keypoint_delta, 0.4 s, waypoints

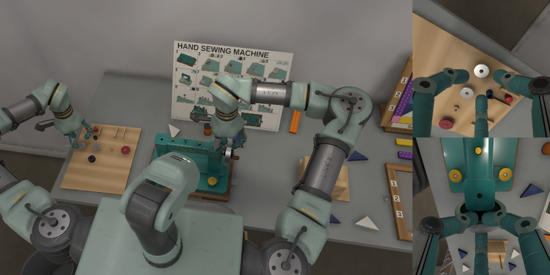R 70 838 546, 6 100 -1, 64 -3 76, 14, tips 0 -14 145, 10 4 143, -17 10 146. L -447 984 663, 0 100 0, -81 0 59, 37, tips 0 26 146, 23 -13 146, -23 -13 147. Base. Camera 1047, 1 83 56, 100 -1 0

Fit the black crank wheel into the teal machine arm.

R500499500495501495504500505t500496500i504502500m496502500 L500500498496499507504501501t500500500i500499500m500500500 B500500500
